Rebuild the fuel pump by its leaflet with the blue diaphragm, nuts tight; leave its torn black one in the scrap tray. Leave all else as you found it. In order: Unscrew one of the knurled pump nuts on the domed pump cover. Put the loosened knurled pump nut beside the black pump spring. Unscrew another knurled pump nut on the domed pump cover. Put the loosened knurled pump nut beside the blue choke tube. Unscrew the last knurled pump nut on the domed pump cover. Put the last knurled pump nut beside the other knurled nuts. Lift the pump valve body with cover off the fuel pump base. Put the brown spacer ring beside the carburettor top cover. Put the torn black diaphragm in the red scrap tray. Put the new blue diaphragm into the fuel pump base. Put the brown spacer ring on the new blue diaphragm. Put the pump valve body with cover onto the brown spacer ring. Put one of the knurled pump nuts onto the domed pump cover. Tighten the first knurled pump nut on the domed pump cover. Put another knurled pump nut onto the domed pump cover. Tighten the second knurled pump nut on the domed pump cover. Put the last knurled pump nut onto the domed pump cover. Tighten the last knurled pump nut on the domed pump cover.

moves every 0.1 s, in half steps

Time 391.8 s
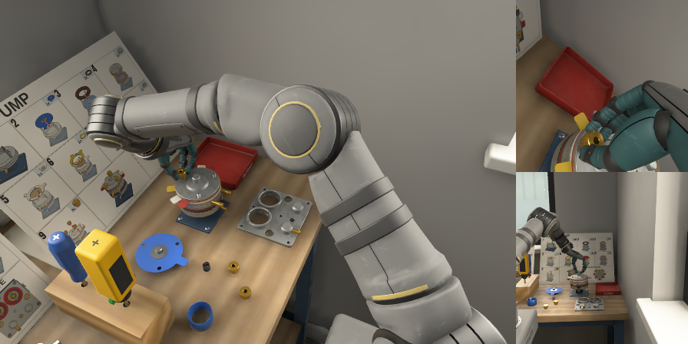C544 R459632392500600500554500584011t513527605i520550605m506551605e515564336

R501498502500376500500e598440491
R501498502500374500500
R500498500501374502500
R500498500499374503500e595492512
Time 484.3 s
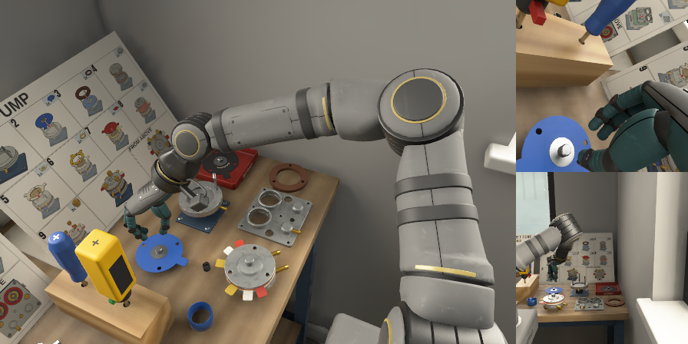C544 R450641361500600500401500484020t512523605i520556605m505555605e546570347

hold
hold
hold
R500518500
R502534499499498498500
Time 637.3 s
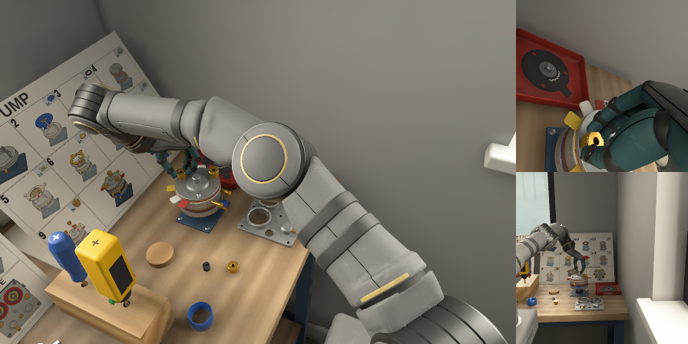C544 R459633392500600500591500541011t512528604i519550605m506552605e504581339

Rm499491496
Rt506521492i499490496m499489495
Rt506522491
hold
R502498499500498500500t503511497i498495499m500494498
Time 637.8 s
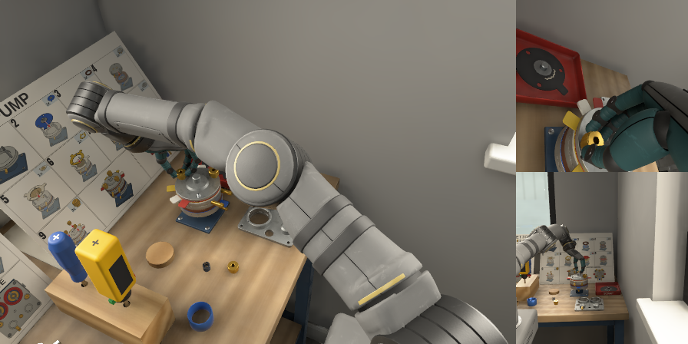C544 R459633392500600500592500538011t512528604i521550605m505552605e502583338

R502498499500494500500t499500500i499500500m499500500
R502498499500488500500t500499500i499501500m500501500
R502498499500482500500t500499500i500502500m500502500
R502498499500456500500t501498500i500502500m500502500
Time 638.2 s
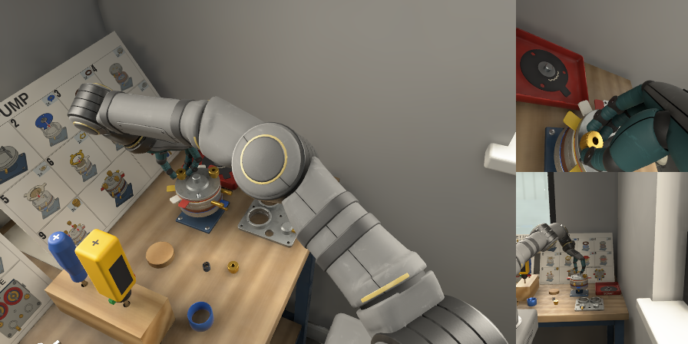C544 R459633392500600500589500545016t511525605i520553605m505554605e504581339

R500498500500418500500t500498500i500503500m500503500
R502500499500382500500t500498500m500501500
R502500499500360500500t500498500
R503500496500354500500
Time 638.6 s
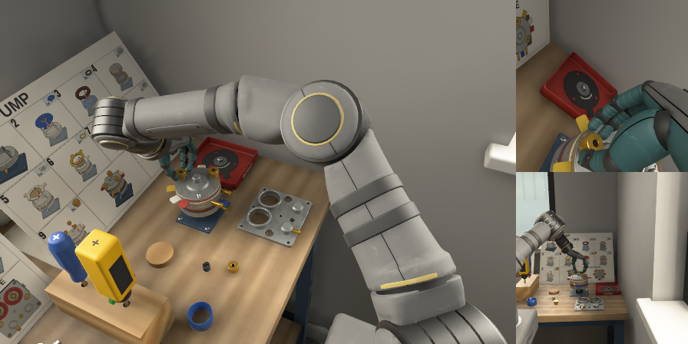C544 R459633392500600500546500589020t511523605i520555605m505556605e518569341

R501500497499350498500
R501500497499350498500
R501500497500350500500
R501498497500352500500t501500500
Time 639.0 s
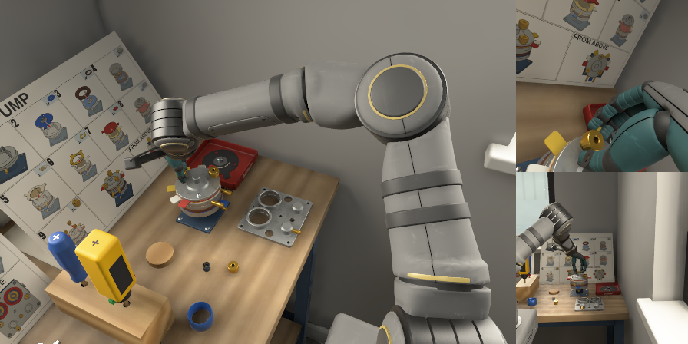C544 R459634391502600499465501594020t512522605i520555605m505555605e538562342

R500498500499356503500i500501500m500501500
R500496504499360503500
R499496507500362504500
R501498506500372504500
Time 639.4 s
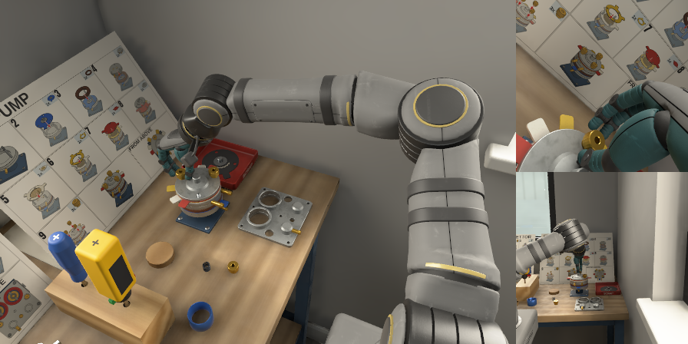C544 R459633391502600500409502542021t513523605i520556605m505556605e552574348

R500500504500410504500
hold
R498500501499482503500
hold
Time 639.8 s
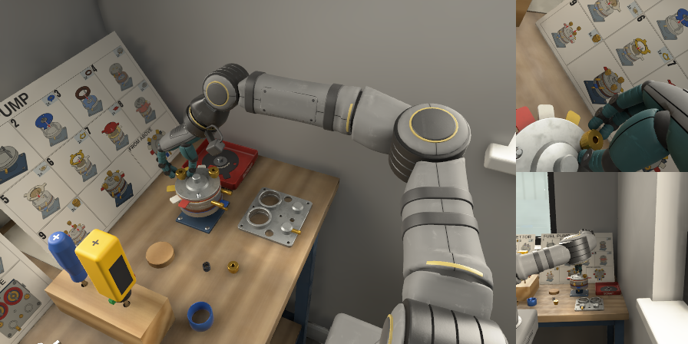C544 R459633391500600500401500513021t513523605i520556605m505556605e553585351

hold
hold
Rt500502500i500499500m500499500
Rt500506500i500495500m500495500
hold
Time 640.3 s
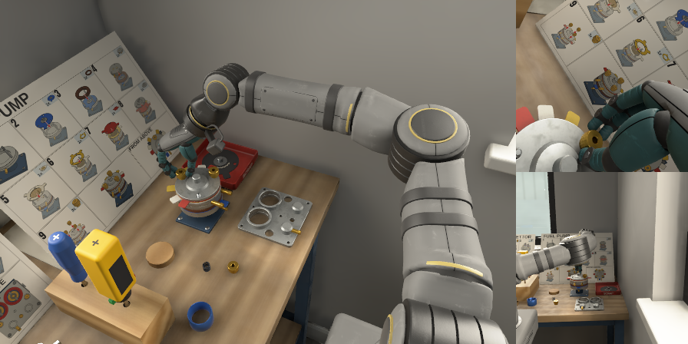C544 R459633392500600500401500513016t513525605i520554606m505554605e553586352

Rt500505500i500495500m500495500
Rt500500499i500498500m500495500
Rt501507498i499497499m500498499
Rt502516495i499493497m500495497
Rt502523491i498490496m500492495
Rt502523491i498490496m500491495
R497498499500528500500e500452487
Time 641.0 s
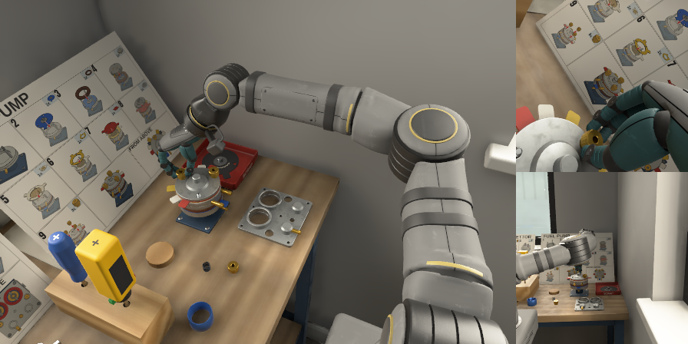C544 R459633392500600500401500513011t512528604i520551605m506551605e553586351

R497498499500564500500
R500498500500572500500m499491496
R500498500500552500500t504522491
hold
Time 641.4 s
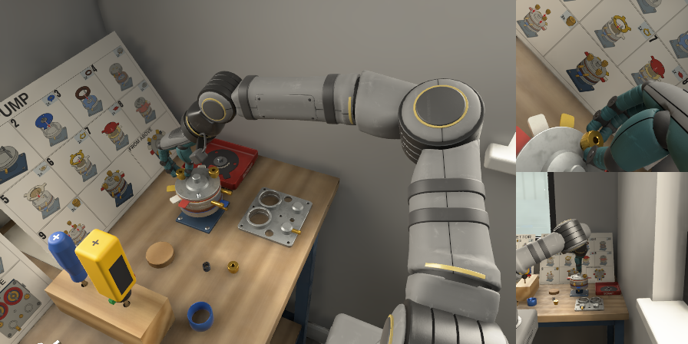C544 R459633391500600500410500543011t509528604i520551605m505552605e553573347

Rt508521492m499490496
hold
hold
R498498501500530500500t509522491i498490496
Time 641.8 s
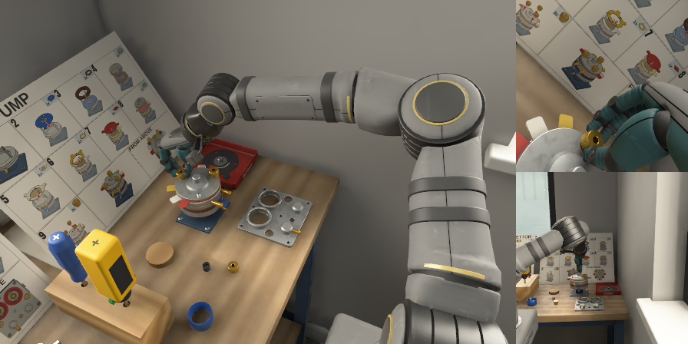C544 R459633391500600500411500546010t509528604i520551605m505551605e552572347

R498500501500558500500
R497500499500582500500
R497498499500586500500
R498496501501566502500t510523491i498489496
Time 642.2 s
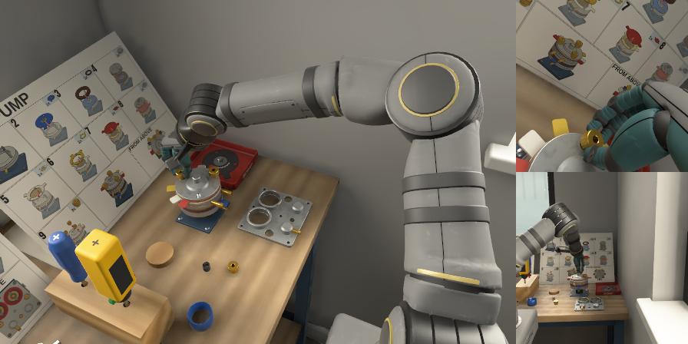C544 R459633391500600499433501574010t508528604i520551605m505550605e545561341

hold
hold
hold
hold
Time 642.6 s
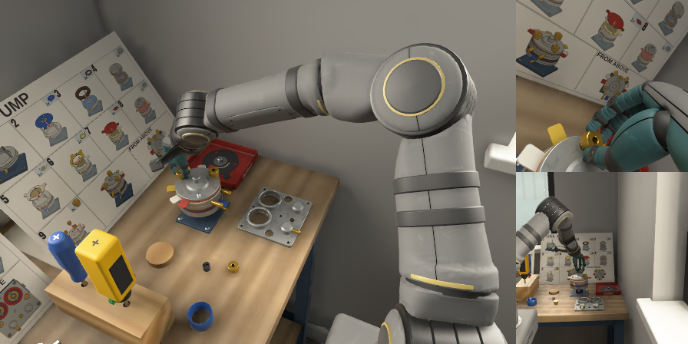C544 R459633391500600500446500584010t509528604i520550605m505551605e541558338

Rt511523490m500490495
R498498501500516500500
R498498501500544500500
R498498501500570500500
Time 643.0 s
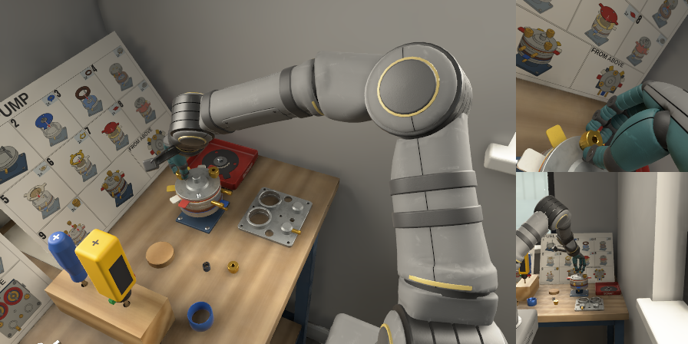C544 R459633391500600500457500590010t510528604i521550605m505551605e540557337

R498498501500586500500
R498498501502578499500t512523490i497489496
R498498501502552499500
hold
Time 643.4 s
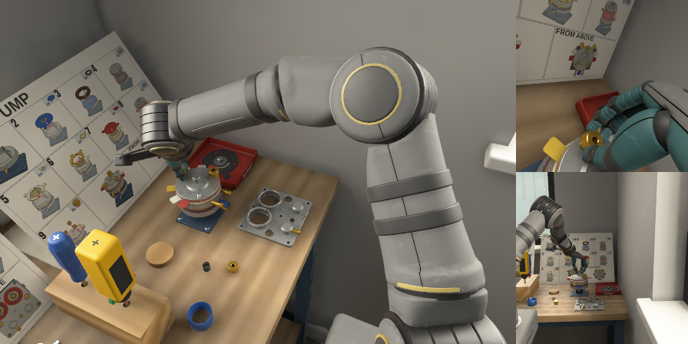C544 R459633391500600500493500600010t510528604i520550605m505551605e531557336

hold
hold
hold
R499498503500530500500
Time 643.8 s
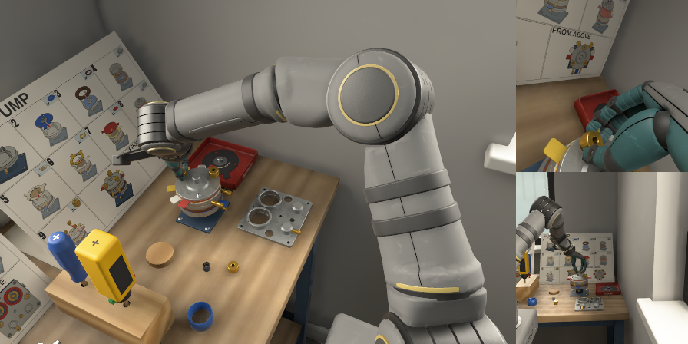C544 R459633391500600501496499600010t510528604i520550605m505551605e530557336

R499498503498560501500t513524490e462528514
R498498501498584501500e449546522
R500498500500588500500
R500498500500566500500e457544516
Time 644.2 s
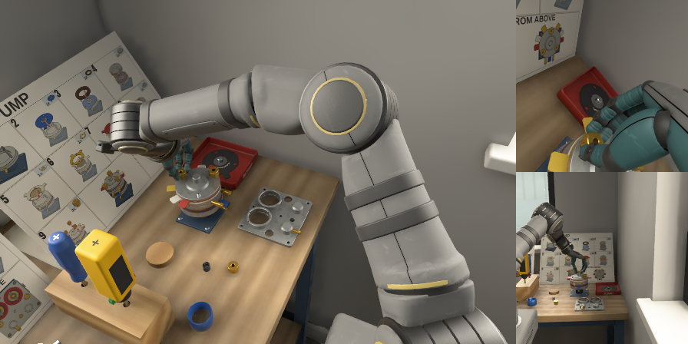C544 R458633392499600500536500593009t517529604i520549605m505552605e523562338

hold
Rt499516493i498491496m499486493
Rt493508496i499492497m500491496
hold
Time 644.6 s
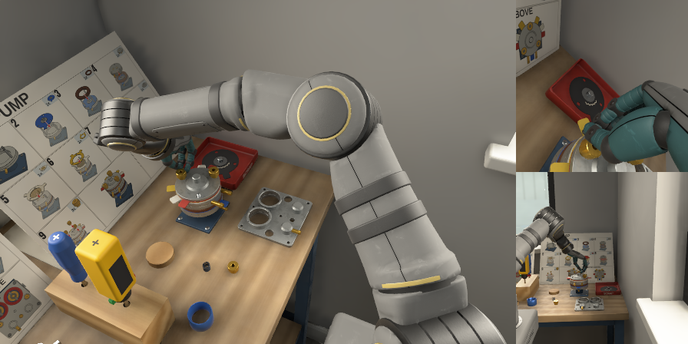C544 R459633393499600501546500589000t523544599i519546604m505548604e520565340

hold
Rt493504499i499494498m499494497
Rt493492503i500502500m499501499
Rt491480505i501511501m500509501
Rt490475505i501513501m501511501
Rt488471505m501510501
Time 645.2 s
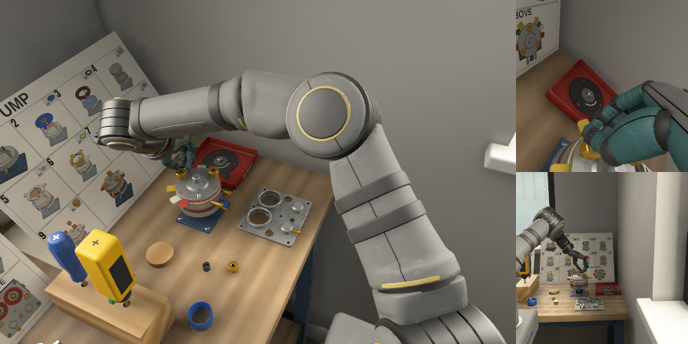C544 R459633393499600501547499588004t523539600i520555605m505555605e520565340

Rt487470505
Rt486475502m500502500
Rt496494500
Rt501505500
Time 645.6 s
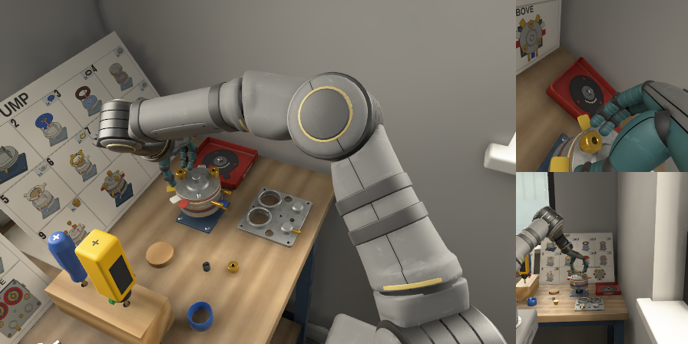C544 R459633391500600500546500589038t509510604i520560605m506561605e520565339

Rt504508500
Rt503506500
hold
hold
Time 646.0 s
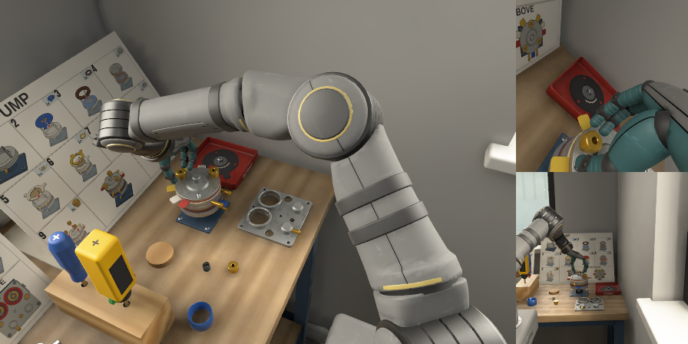C544 R459633391500600500546500589030t512518604i520560605m506561605e520565339

R500500500500496500500t500504500i500496500m500496500
R500500500500486500500
R501500502500450500500t500504500
R501502502499410498500t501505500
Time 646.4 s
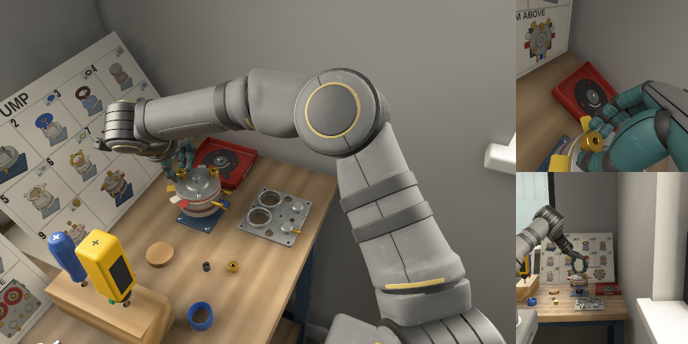C544 R459633392500600500533500594022t512521604i520556605m506557605e522564340

R503500501499378498500t500501500
R502500499499368498500t501504499i500498500m500497500
R501498497502400499500t500499500i500500501m500499500
R500498500503442501500i500501500
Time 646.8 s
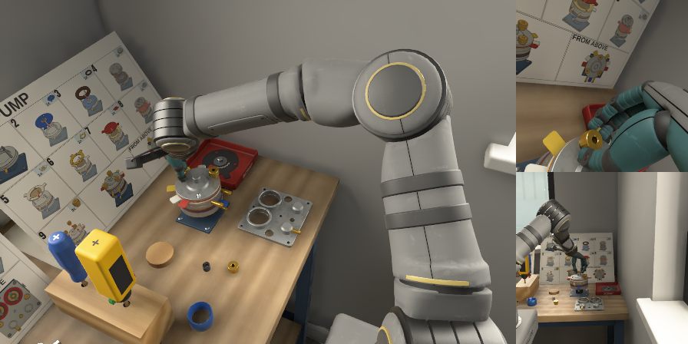C544 R459633391501600500471500596019t513524604i520556606m506555605e537560340

Ri500501500m500501500
hold
hold
hold
Rt500505500i500495500m500496500
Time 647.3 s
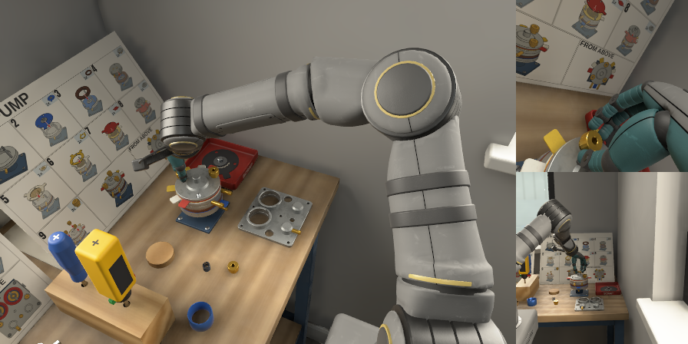C544 R459633392500600501465499594021t513522604i520556605m506556605e539560340

hold
Ri500495500m500495500
Rt500499500i500495500m500495500
Rt500501500i500499500m500499500
Rt501510497i499496498m500497498
R499500498t502520493i498492496m499494496
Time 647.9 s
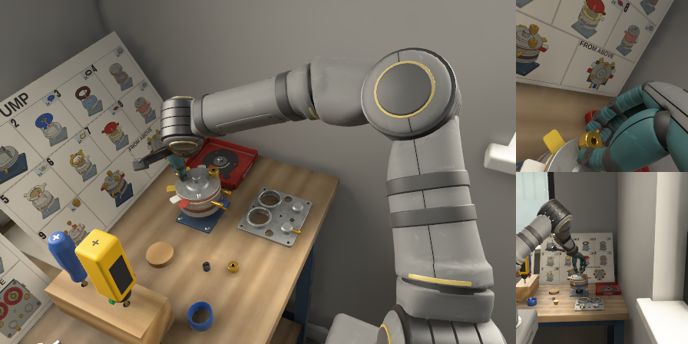C544 R459633392500600501465499594014t513525605i520551606m506551605e539560340

Rt502525490i498488495m499490495
hold
hold
R500498500498526501500t502525489i497488495m500489495
R500498500498550501500t502526489i497487495
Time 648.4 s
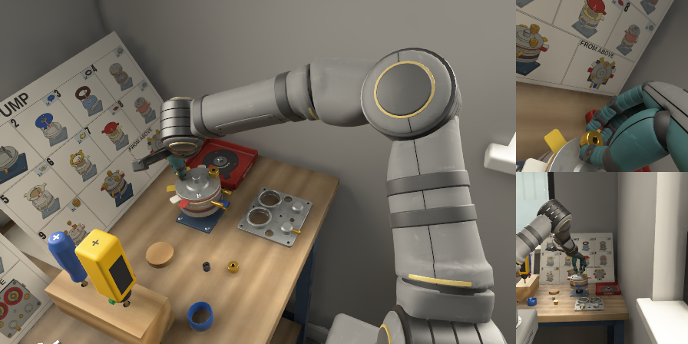C544 R459633391500600500468500595011t513527604i520550605m505551605e539560340

R500498500500550500500
Rt504526489m499488494
hold
hold
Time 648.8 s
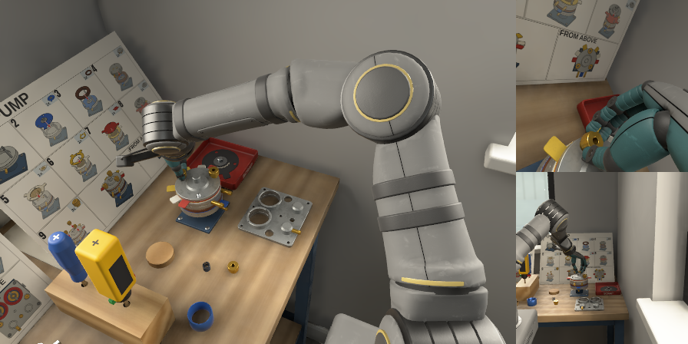C544 R459633391500600500489500599011t510527604i520550605m506551605e534560339

hold
R501498502500528500500
R501498502498550501500
R500498500500550500500t507526489m498487494
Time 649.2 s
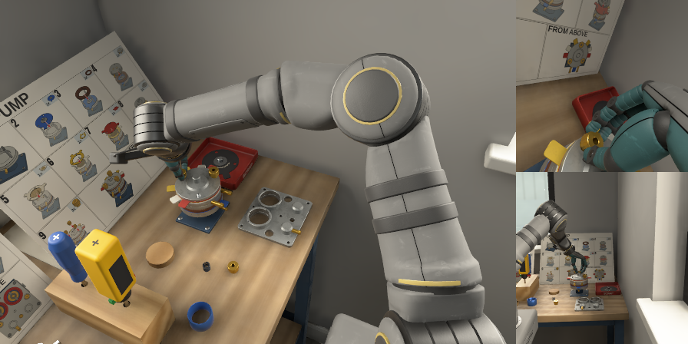C544 R459633391500600500504500600010t509527604i520549605m506551605e531560339

hold
Rt510526489i498489496
R503498501500504500500
hold
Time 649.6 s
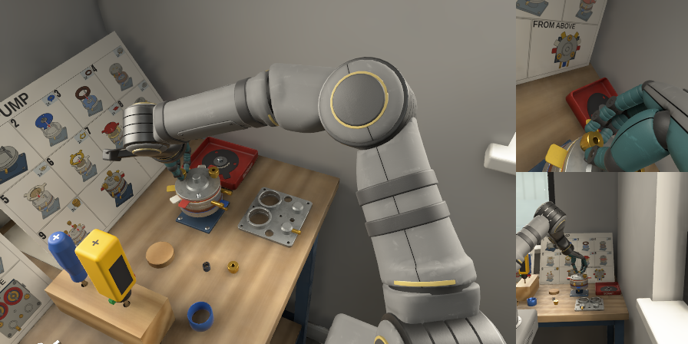C544 R459633391500600500513500599009t508528604i521549605m504551605e528561339

Rt511525489i496488495m500487493
Rt506513496i498494498m500493497
Rt499500500i501500500m499500500
Rt500499500i501501500m500501500
Rt500499500i500502500m500502500
Rt501499500i499502500m500503500
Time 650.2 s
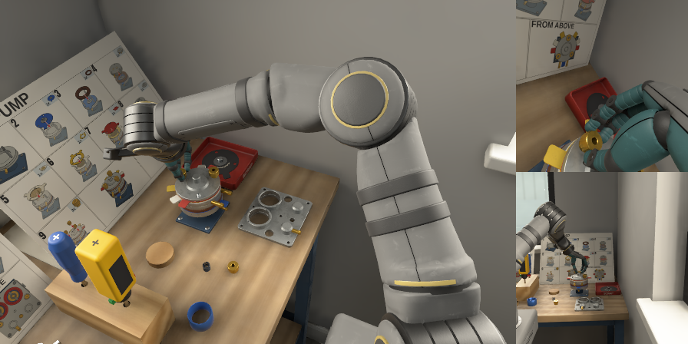C544 R459633391500600500513500599014t508525604i522551605m504553605e528561339

Rt501498500i500503500m500503500
Rt503495500i500507500m500505500
Rt504495500i499506500m501503500
Rt503497500m501502500
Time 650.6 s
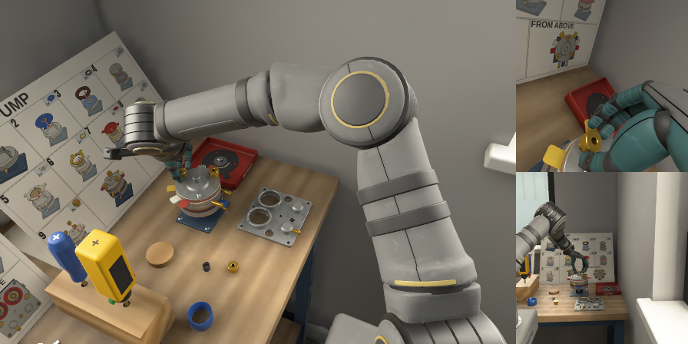C544 R459633392500600500513500599024t511521604i521557605m505557605e528561339

Rt502499500i499501500m501501500
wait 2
R500492500
R500478500
R509466487500480500500
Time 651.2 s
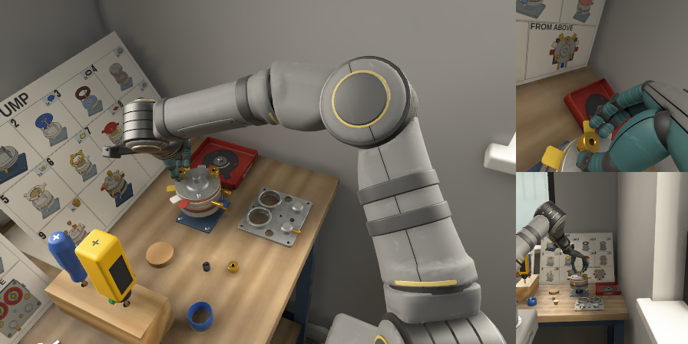C544 R459631391500600500513500599025t512520604i520558605m505558605e529561339

R529466459500446500500
R549474430500412500500
R563486410499392498500
R568504401499384498500
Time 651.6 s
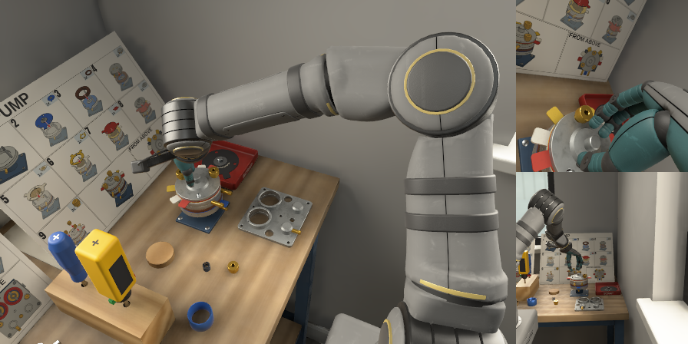C544 R466627381500600500468500595025t512520604i520558605m505558605e543552333

R569522398498382496500
R569536398497382499500
R567546404497382499500e654584515
R562556411498382501500e650628535
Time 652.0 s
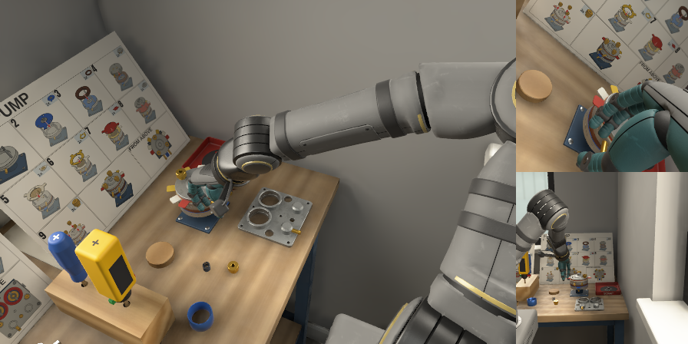C544 R478633365502600500417501556025t512520604i520558605m505558605e565554328

R553566421499382503500
R545576432499382503500e588650540
R533580444498382501500e543624539
R523568460498400501500e509582533
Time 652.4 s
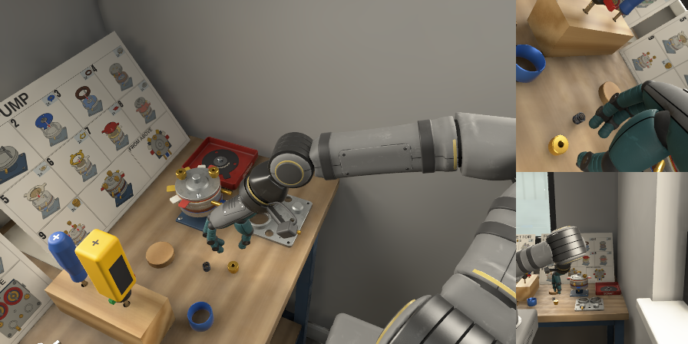C544 R485645354501600501400501494025t512520604i520558605m505558605e582576334

R511544477496434502500e496546524
Re493518512
hold
hold
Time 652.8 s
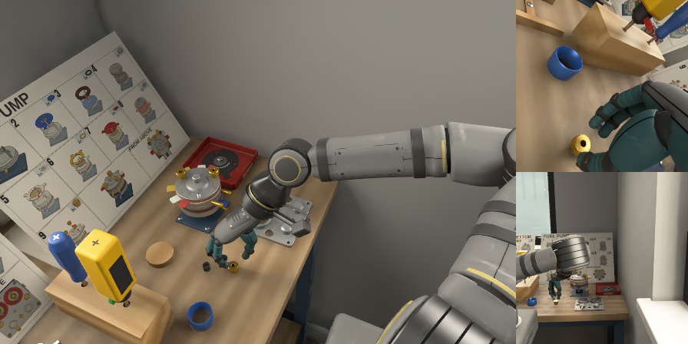C544 R486649352500600500403500474025t512520604i520558605m505558605e582582337

hold
R496512500e491492504
R493526499e486486507
R491534500e480484509
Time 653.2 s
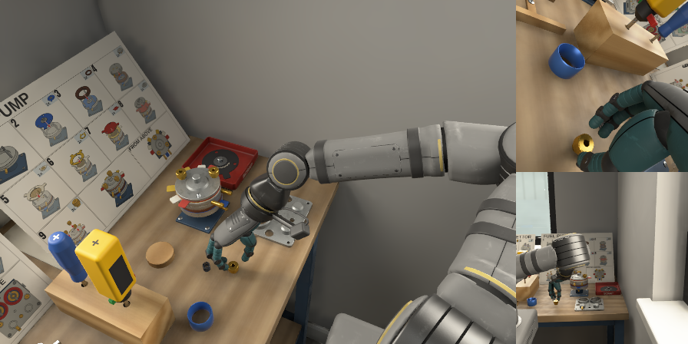C544 R485651352500600500403500474025t512520604i520558605m505558605e581581338

R493534499502500499500e482488509
R496524500e487490506
hold
hold
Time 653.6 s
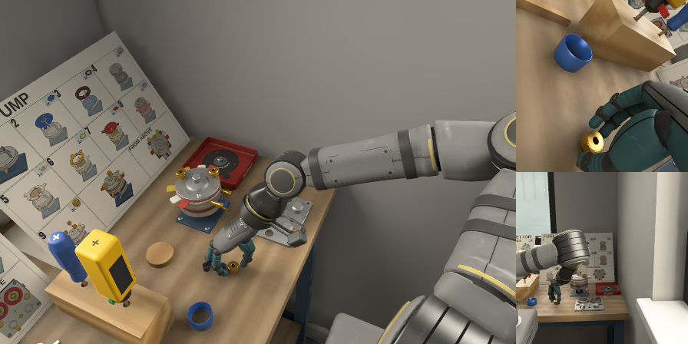C544 R485655352500600500403500474025t512520604i520558605m505558605e578579339

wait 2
Rt501502500i500497500m500498500
Rt501504500i500495500m500496500
Rm500496500
Rt500504500i500495500m500496500
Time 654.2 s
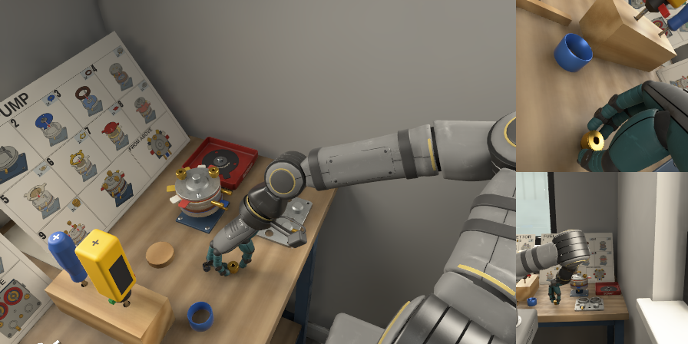C544 R485655352500600500403500474018t513523604i520554605m505555605e578579339

Ri500495500m500496500
Rt500503500i500495500m500495500
Rt500499500i499499500m500499500
Rt500506499i499498499m500498499
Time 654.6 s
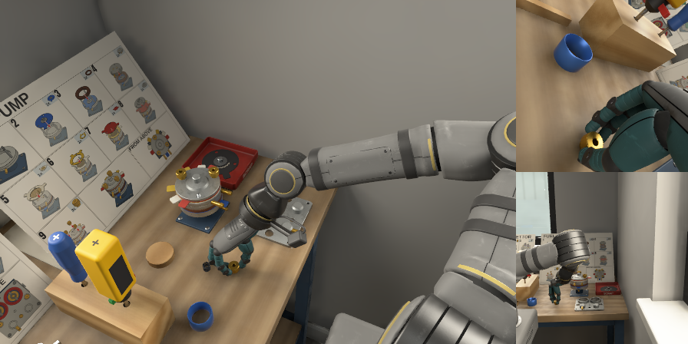C544 R485655352500600500403500474015t513524604i520550606m505552605e578579339

Rt501513497i499495498m500496498
Rt502517495i499493497m499494497
Rt502515495
Rt502516495i498491498m500492497
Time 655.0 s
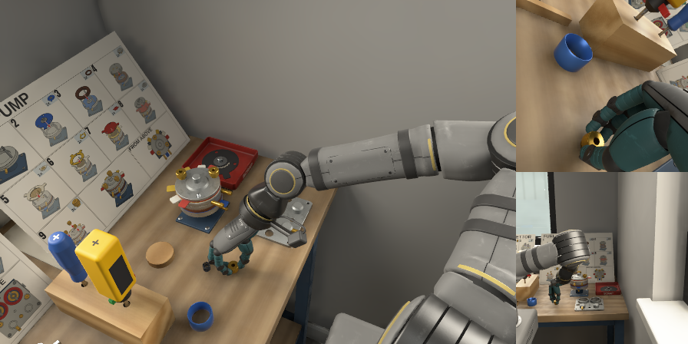C544 R485655352500600500403500474011t513527604i520550605m505552605e578579339

Rt501515495m500492497
Ri498491497
hold
hold
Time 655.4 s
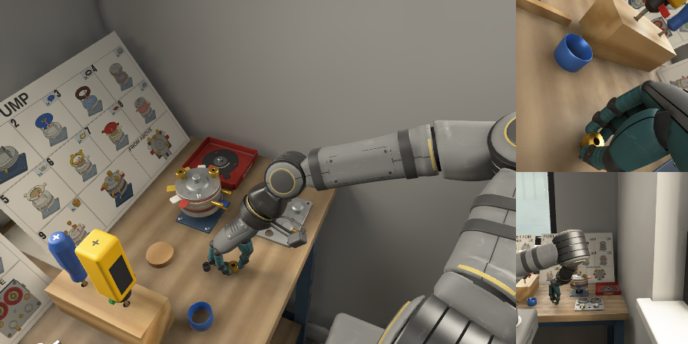C544 R485655352500600500403500474011t513527604i520550605m505551605e578579339

R498480501
R496456502500496500500
R491428513500474500500e495498503
R483408526500448500500e467494518
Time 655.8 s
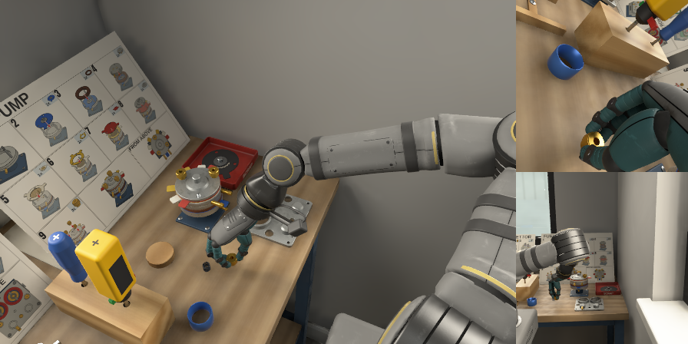C544 R484648353500600501405500468011t513527604i520550605m505551605e579578338

R471398545498426501500e435500540
R461396558498416501500e403500553
R450406572498412501500e373502558
R443420585500412500500e347510555
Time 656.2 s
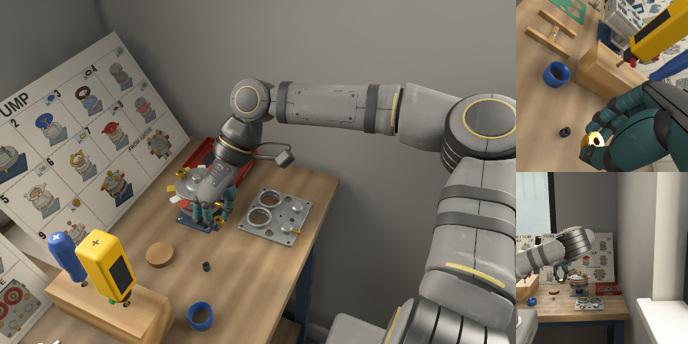C544 R479632363500600500429500429011t513527604i520549605m505551605e566578345

R442444587500412500500e324514544
R445468584500412500500e308516525
R453496569500412500500e309522503
R463514553502418499500e322530485
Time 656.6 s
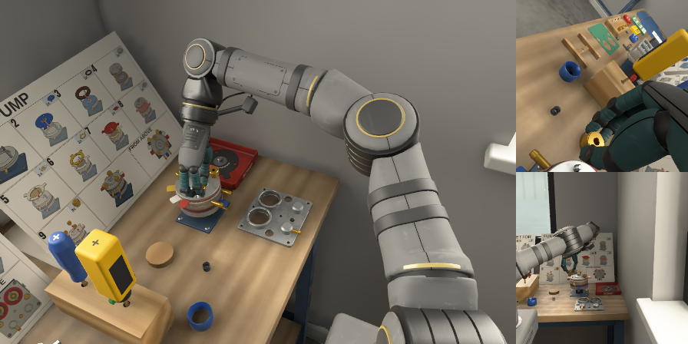C544 R471627376499600499471499404011t513527604i520549605m505551605e537581351

R476516529504440498500
R489510514
hold
hold
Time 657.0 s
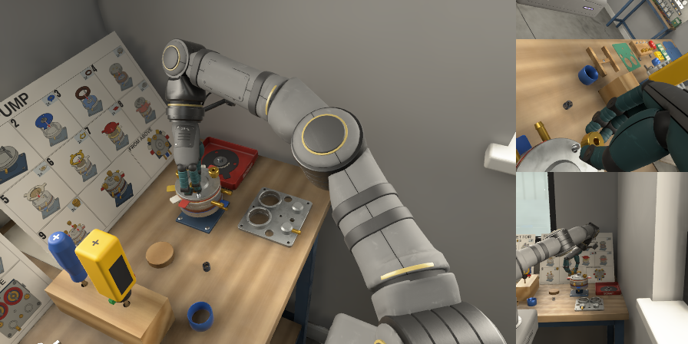C544 R469629379500600500491500400011t513527604i520549605m505551605e522584349

hold
hold
R500508500
R501516502
R503520501
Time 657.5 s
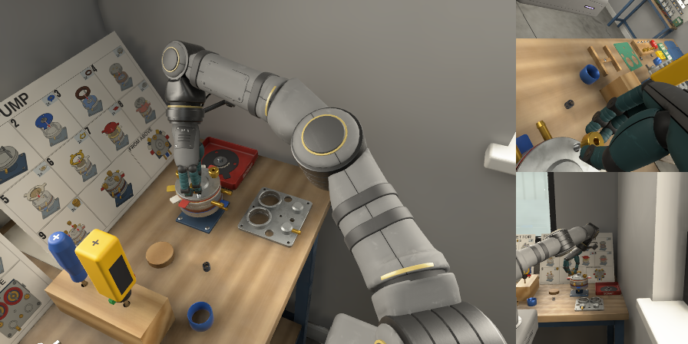C544 R469630379500600500491500400011t513527604i520549605m505551605e522585349

R501518502500506500500e509496500
R500512500500542500500e547476506
R500510500500582500500e590456508
R503508501500616500500e625442502
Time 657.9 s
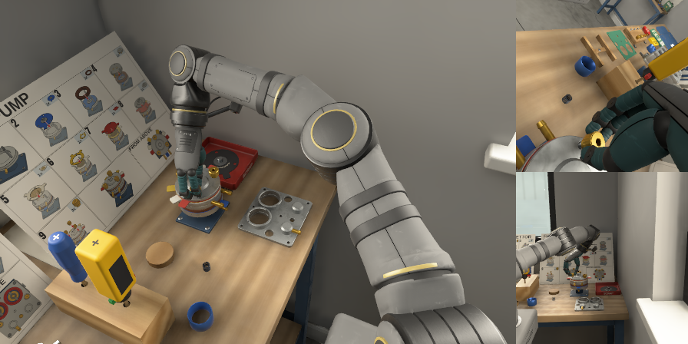C544 R468632379500600501474501403011t511527604i520549605m505551605e527582350

R503508501498630501500e636436488
R500502500499636503500e627428473
R500502500499636503500
R500502500499636503500
